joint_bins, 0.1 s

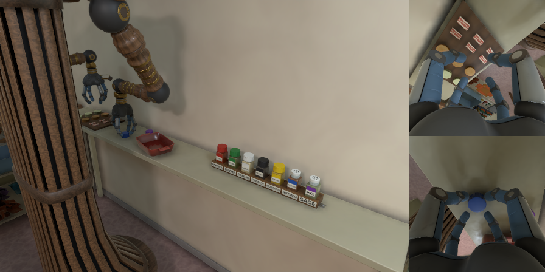R joints -14 41 -76 77 39 -89 149, 425 282 897, 0 -1 -100, 43 -90 1, 60, tips 0 -39 178, 38 0 179, 0 40 179, -40 0 179. L joints -74 -56 82 112 56 -96 97, 439 594 1033, 1 0 -100, 0 -100 0, 75, tips 0 47 179, 47 0 179, 0 -47 179, -47 0 179. Torso joints 575. Base. Camera -477 -1111 1531, 71 59 -39, 64 -77 1

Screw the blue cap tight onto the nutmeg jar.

127 128 127 127 128 129 128 68 128 129 128 127 128 128 128 127 128 129 128 128 128 128 128 128 128 128 128 98 128 128 128 128 128 128 128 128 128 128 128 128 128 128 128 128
